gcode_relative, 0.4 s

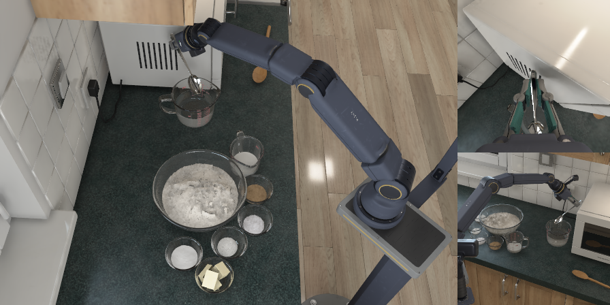R 797 110 241, 72 -8 -69, -11 -99 0, 11. Camera -53 741 1182, 41 -42 -81, -68 -74 4

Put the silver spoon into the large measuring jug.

G91 G1 X-3.0 Y0.5 Z-25.4 A0.0 B0.0 C0.0 S0.0
